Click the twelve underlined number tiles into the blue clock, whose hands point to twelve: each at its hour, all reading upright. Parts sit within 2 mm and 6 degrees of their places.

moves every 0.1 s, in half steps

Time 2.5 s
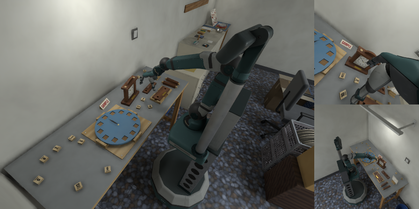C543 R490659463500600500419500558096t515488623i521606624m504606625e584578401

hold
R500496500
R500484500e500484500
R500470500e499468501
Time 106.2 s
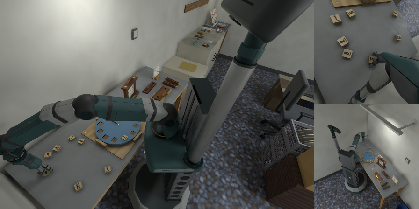C543 R351700332440580509579560488096t515488623i526643597m504604626e438605349

R510500531500562500500
R517500539500580500500
R525500536500588500500
R530500532500592498500
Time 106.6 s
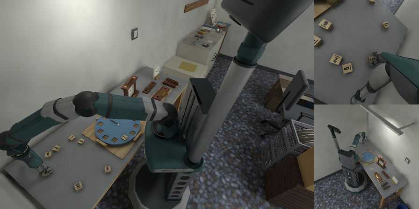C543 R356700340454580539560560448096t515488623i526643597m504603626e438603351

R534498528500592500500
R540500523500590500500
R543500515500588500500
R545500507500588498500
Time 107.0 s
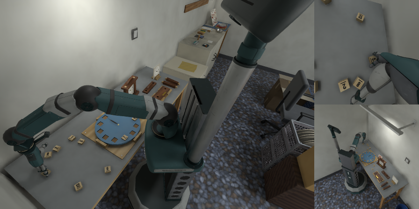C543 R366700346490580559513560421096t515488623i526643597m504603626e439598354

R542498499500588498500
R542500493500586500500
R537500487500578500500
R531500486500568500500
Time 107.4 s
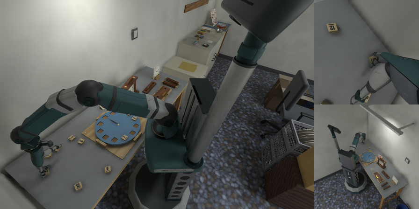C543 R376700344527580554464560429096t515488623i526643597m504603626e442593354

R519500489500546500500
R510500493500524500500
hold
hold
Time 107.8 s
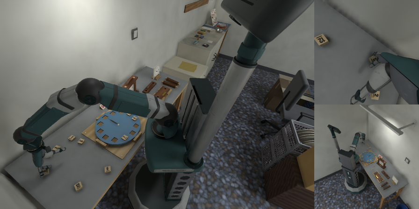C543 R379700342539580546448560439096t515488623i526643597m504603626e443591354

hold
R500490500
R502482500
R502472500500502500500
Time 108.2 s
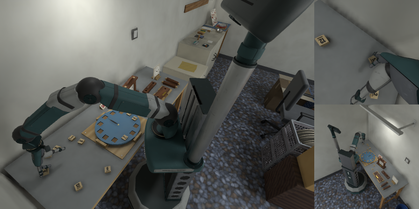C543 R379698342539580546448560439096t515488623i526643597m504603626e443590354

R500470502500504498500
R501478508500518498500
R501492514500536500500
R498498522500556500500
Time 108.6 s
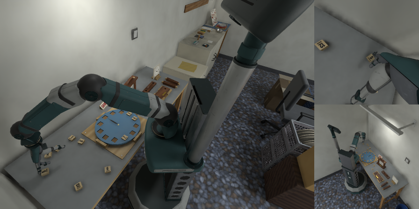C543 R380694344545580540440560447096t515488623i526643597m504603626e445587356

R494500526500572500500
R490500525500580500500
R486500525500580500500
R481500521500572500500
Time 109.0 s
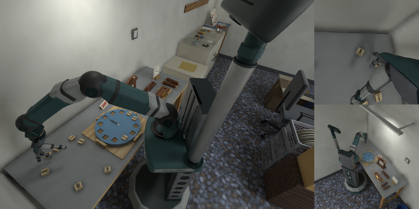C543 R378694348560580509421560489096t515488623i526643597m504603626e444588361

R481500517500562500500
R487500509500540500500
R492500505500520500500
R496500502
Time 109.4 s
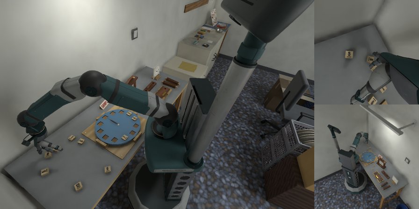C543 R375694350560580489422561515096t515488623i526643597m504603626e443589363

hold
hold
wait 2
R500502500
R500506500500500502500
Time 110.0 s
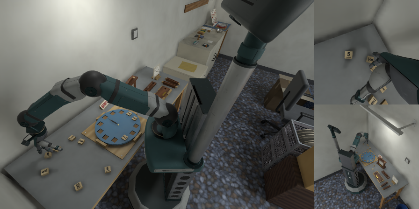C543 R375694350559580489422560515096t515488623i526643597m504603626e443589363

R500518502
R502526502
R500526500
R500522500500498500500
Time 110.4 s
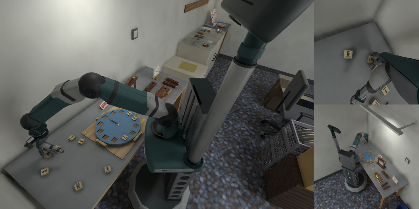C543 R375699350559580489421560515096t515488623i526643597m504603626e441591363

R500512506500488500500
R501502514500474500500
R500500524500454500500
R498500532500436500500
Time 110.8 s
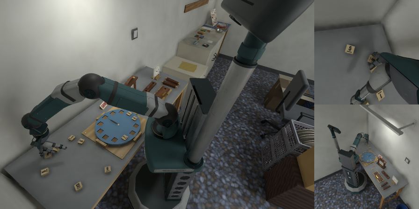C543 R375700355560580505420560494096t515488623i526643597m504603626e441592364

R494500536500428500500
R489500537500424500500
R482500535500420500500
R476500532500420500500
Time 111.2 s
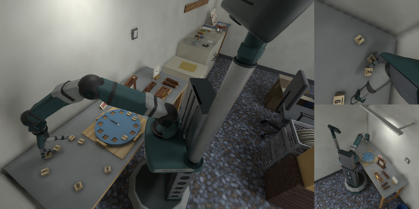C543 R372700364547580537437560450096t515488623i526643597m504603626e439595366

R472500528500420500500
R468500524500422500500
R469500518500428500500m500501499
R473500512500438500500
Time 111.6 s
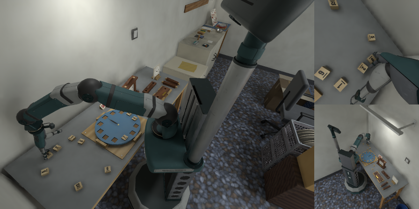C543 R364700369519580557474560425096t515488623i526644597m504603625e437600366

R480500507500458500500m500502499
R488500503500478500500m500501500
Rm499502501
hold
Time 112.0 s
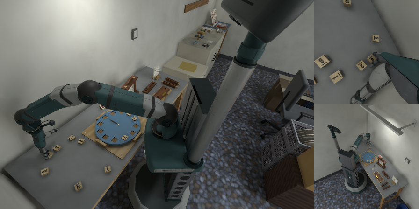C543 R361700370511580559485560421096t515488623i526644597m504604626e436602366

hold
hold
Rm501501499
hold
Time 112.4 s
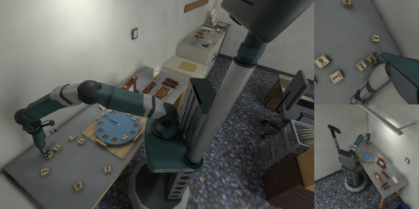C543 R361700370511580559485560421096t515488623i526644597m504604626e436602366

R500494500m501501498
R500484500m501501499
R502474502500502500500
R504470504500504500500m500499501
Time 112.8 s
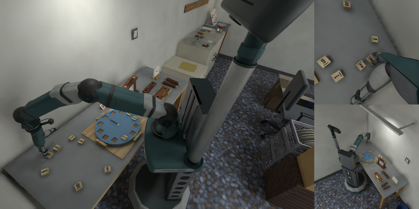C543 R362696370511580559484560422096t515488623i526643597m505605624e437600366

R519476511500520500500m499499501
R539490519500544500500
R552498525500562500500
R556500524500568500500
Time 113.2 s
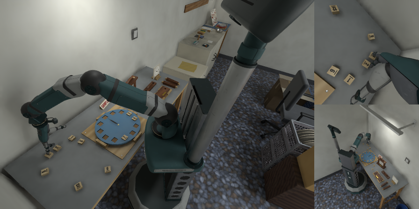C543 R371694374531580551458560432096t515488623i526643597m504604625e440592369

R545500517500556500500
R529500510500536500500
R512500503500518498500
hold
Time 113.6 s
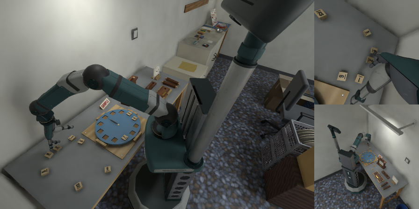C543 R377694375543580542443560444096t515488623i526644597m504604625e443587371

R500500500500500500500
hold
hold
R502500500500502500500
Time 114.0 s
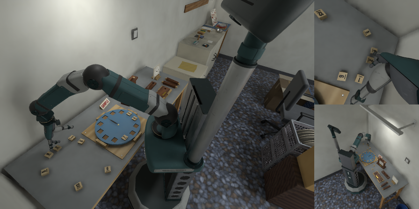C543 R377694375543580542443560444096t515488623i526644597m504604625e443587371

R502502502500506500500
R502512502500508500500
R504522502500510500500
R502526502
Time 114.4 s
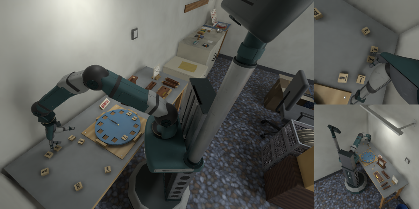C543 R378697376545580539439560448096t515488623i526644597m504604625e443588372

R500526502500500500500
R498516502500490500500
R492506507500480500500
R483500513500458500500
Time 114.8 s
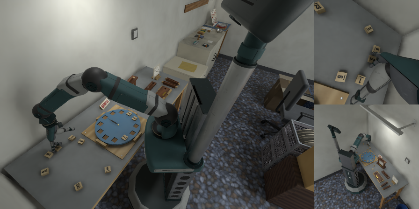C543 R377700377540580544446560441096t515488623i526643597m504604625e441590372

R475500518500438500500
R467500518500426500500
R463500515500420500500
R464500508500424500500
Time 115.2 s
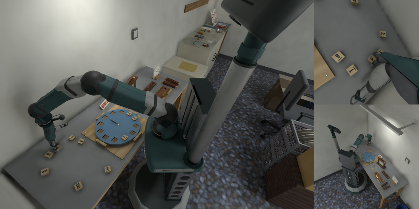C543 R368700381510580559486560421096t515488623i526644597m504604625e439595372

R468500504500436500500
R478500502500458500500
R488500499500478500500
R496500498500490500500m500501500
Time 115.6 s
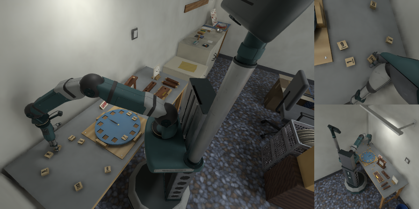C543 R363700381494580560509560421096t515488623i526644597m504603625e438598371

R500500500
hold
Rm500501500
R500498500
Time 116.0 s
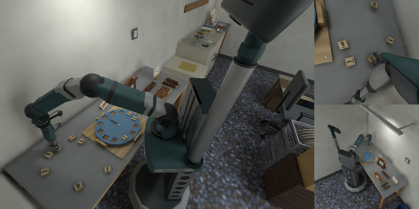C543 R363700381493580560509560421096t515488623i526644597m504604625e438598371

R500488500
R500478500
R500472504500498500500
R503472512500492500500m500499500
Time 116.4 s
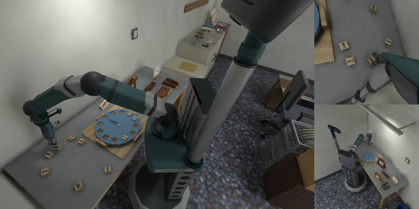C543 R363695382492580560510560421096t515488623i526644597m504604625e439595372

R512482531500476500500
R521494549500460500500
R526500558500450500500
R526500560500450500500
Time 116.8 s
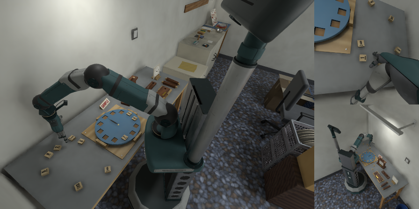C543 R367694392474580554534560428096t515488623i526644597m504604625e442589376

R521500543500464500500
R511500521500480500500
R505498508500490500500
hold
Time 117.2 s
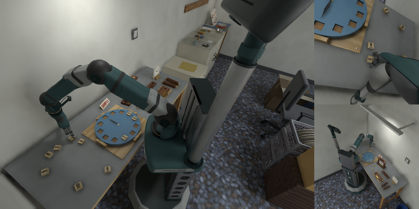C543 R369694397466580550544560434096t515488623i526644597m504604625e445586379

hold
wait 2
R500502500
R500506500500502498500
R500520500
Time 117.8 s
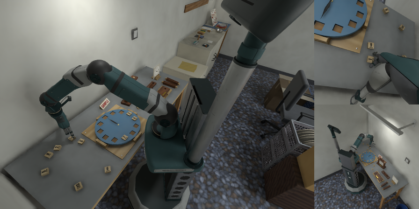C543 R369694397467580550544560433096t515488623i526644597m504604625e444586379

R502530500
R502528500
R502520502500504502500
R506510504500518502500
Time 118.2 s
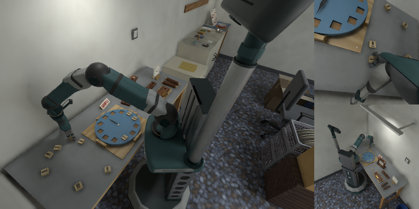C543 R370700397468580551543560433096t515488623i526644597m504604625e443589379

R515504507500534500500
R527500510500554500500
R537498511500574500500
R542498505500584500500
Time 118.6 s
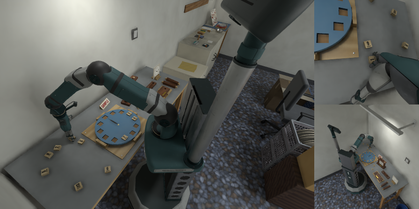C543 R376700399490580559513560421096t515488623i526644597m504604625e444588380

R542500499500586500500
R542500493500586500500
R541500487500586498500
R537500479500584498500
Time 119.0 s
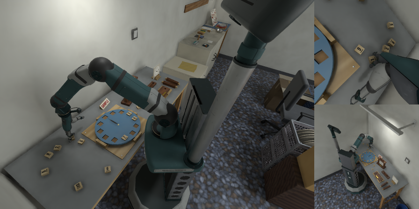C543 R387700397528580553462560430096t515488623i526644597m504603625e446584381

R532500474500584500500
R528500470500582500500
R524500466500582500500m500501500
R517500463500582500500
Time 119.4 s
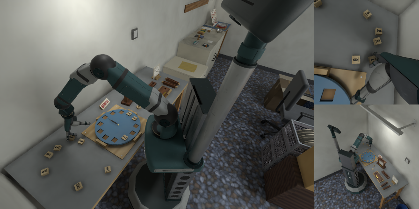C543 R394701390554580526428560466096t515488623i526644597m504603625e449580380

R509500461500580500500
R505500462500580500500
R499500460500580500500
R493500460500578500500
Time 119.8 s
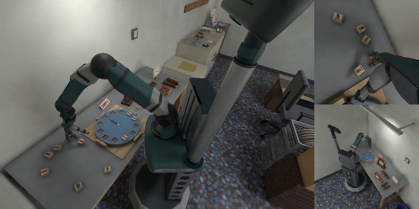C543 R396701380559580490421560514096t515488623i526644597m504604625e450578378

R487500463500578500500
R482500465500578500500
R476500470500578500500m501500499
R472500474500580500500
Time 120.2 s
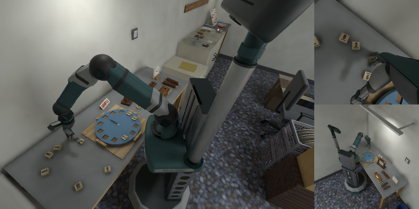C543 R391701371543580458443560555096t515488623i526644597m504604625e450578375

R468500476500580500500
R465500480500580500500m500500501
R463500487500580500500
R460500495500580500500m499500501
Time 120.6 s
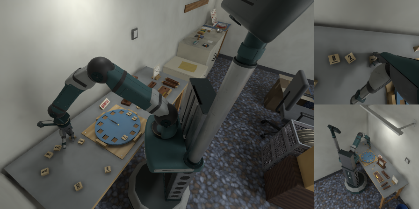C543 R382700366511580441485560578096t515488623i526644597m505604625e448580373

R460500499500582500500
R460500505500584500500
R461500513500584500500
R461500521500584502500
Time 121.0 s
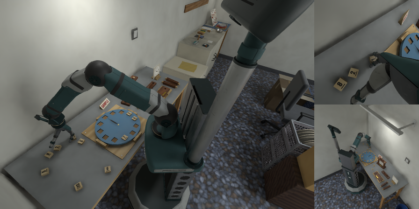C543 R372700367474580446535560572096t515488623i526644597m504604626e446583372

R466502524500584500500m501500499
R472500526500576500500
R478500526500566500500m501501499
R487500519500544500500m500501500
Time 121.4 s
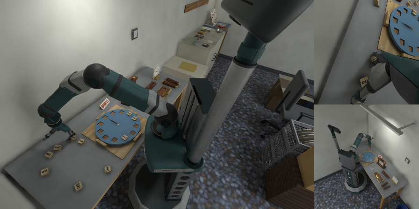C543 R364701374449580469569560541096t515488623i526644597m505604625e443587373

R495500510500524502500
hold
R500500500500502500500
hold
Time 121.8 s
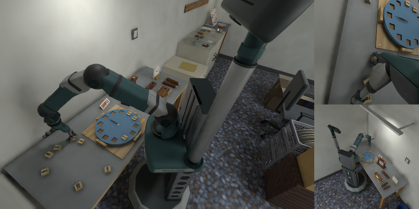C543 R364701375445580475572560534096t515488623i526644597m504604625e443587373

hold
R500490500
R500482500
R502472500
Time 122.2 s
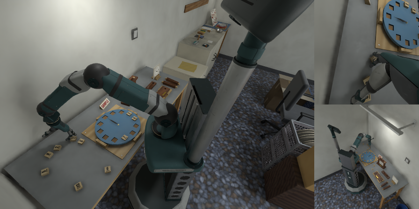C543 R363699375446580475572560534096t515488623i526643597m504604625e444586373

R508468497500496500500
R527478486500486500500
R550490474500476500500
R570498467500468500500
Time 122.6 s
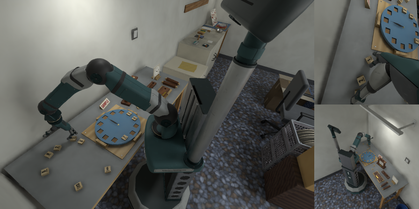C543 R370694372448580469569560541096t515488623i526643597m504604625e448580372

R576500467500464500500
R558500476500472498500
R533500486500484498500
R514500493
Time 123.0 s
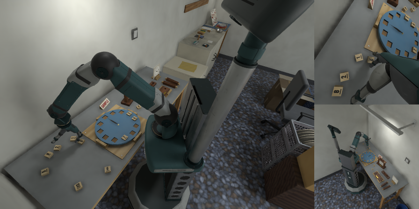C543 R382694366455580459559560554096t515488623i526644597m504604625e454573370

R504500498500498500500
hold
hold
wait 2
R498506500
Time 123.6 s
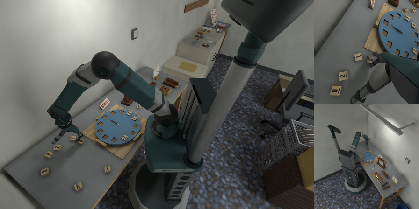C543 R383694366456580459558560554096t515488623i526644597m504604625e454573370

R498520500
R500530500
R502528500
R502518500500496500500
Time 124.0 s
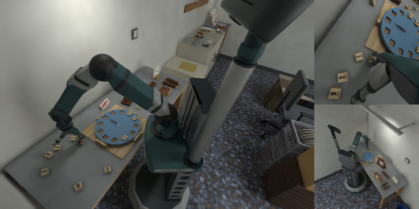C543 R383699366456580459558560554096t515488623i526644597m504604625e452575370

R508510495500482500500
R513504489500464500500
R523500484500444500500
R533498482500426500500m499499500
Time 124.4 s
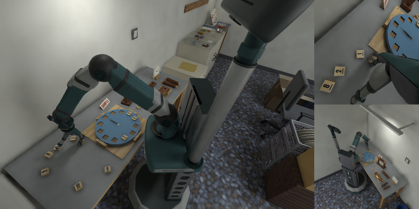C543 R386701363468580449542560568096t515488623i526644597m504604625e452575369

R539500485500418500500
R539500491500418500500
R540500499500418500500
R540500505500418500500m501501500
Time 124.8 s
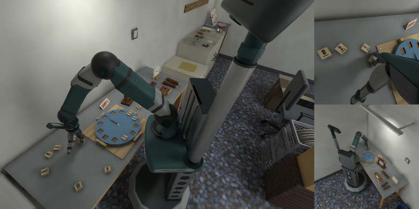C543 R396701361504580440494560580096t515488623i526644597m504603625e455572370

R541498511500418498500m501502500
R537498515500420498500m501503500
R534500522500420500500m500501500
R530500526500420500500
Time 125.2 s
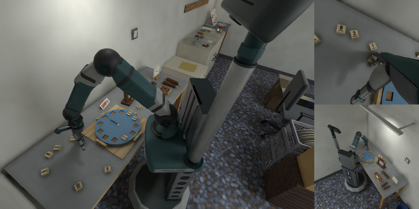C543 R406700365538580454449560562096t515488623i526644597m505604625e456570372

R524500530500422500500m499499500
R520500533500422500500
R517500537500420500500
R511500539500420498500
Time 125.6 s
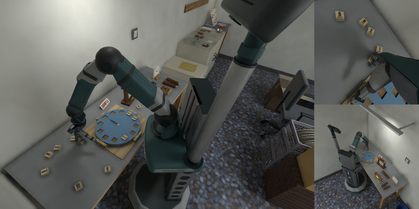C543 R411700373558580484423560522096t515488623i526644597m504603625e457570375

R503500540500422498500
R497500540500420500500
R491500539500420500500m501501500
R487500537500420500500
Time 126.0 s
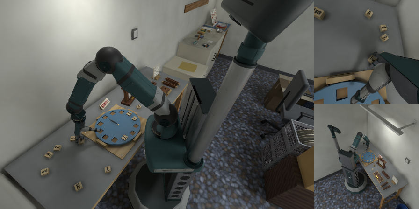C543 R411700383557580520425560474096t515488623i526644597m504603625e456572377

R480502535500418500500
R474502532500418500500m500501500
R472500526500424500500i501503496m499502499
R473500520500434498500i501502497m498503499
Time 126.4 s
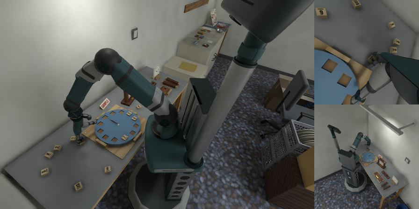C543 R405700391535580549453560435096t515488623i526644597m505603625e454574379

R481500511500456500500i500501499m498504500
R488500505500478500500m498504500
R496502502500490500500i500503496
R500502500i500501498m501502500
